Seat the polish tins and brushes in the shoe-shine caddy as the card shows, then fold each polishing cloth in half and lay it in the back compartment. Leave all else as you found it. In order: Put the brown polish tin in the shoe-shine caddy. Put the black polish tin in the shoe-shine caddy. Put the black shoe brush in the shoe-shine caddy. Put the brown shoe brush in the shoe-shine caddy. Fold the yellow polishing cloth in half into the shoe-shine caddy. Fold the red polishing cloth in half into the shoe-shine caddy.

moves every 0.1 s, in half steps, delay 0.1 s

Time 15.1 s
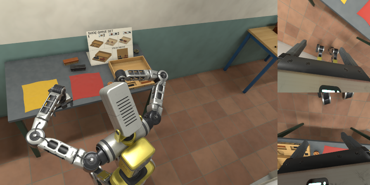C550 R509785466500600500425500434110e578742484 L423795432500600500575500566110e411751362

hold
B500500497
B500500490
B501500481
B502500471
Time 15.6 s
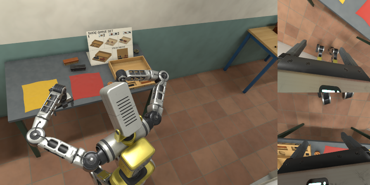C550 R512785466500600500423500436110e581742483 L425795435500600500577500564110e411751366

L502500502 B502500461
R502500500 B502500452
B502500444
R502500500 B503500438
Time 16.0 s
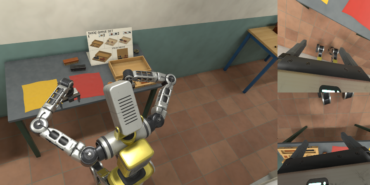C550 R523785469500600500416500445110e592742478 L433795448500600500584500555110e411751378

B503500432
B503500427
L502500500 B503499423
B504499421
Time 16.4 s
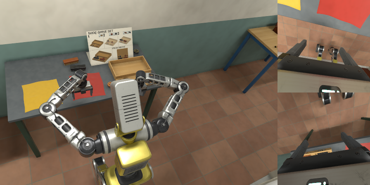C550 R547785469500600500406500467110e618742460 L454795471500600500594500533110e417751410

B504500419
B504500419
B503500420
B503500423
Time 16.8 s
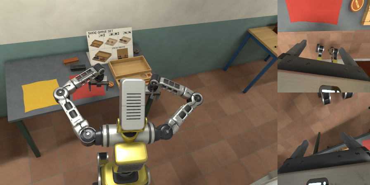C550 R570785463500600500400500490110e637742437 L481795488500600500600500509110e430751438

B503500427
B504500431
B503500437
B502500444
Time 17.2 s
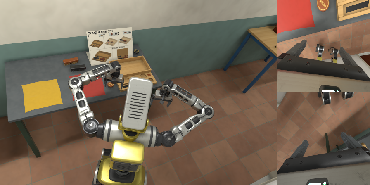C550 R587785455500600500400500509110e646742420 L504795496500600500600500491110e442751454

B502499452
B502500460
L498500502 B502500469
B501500479
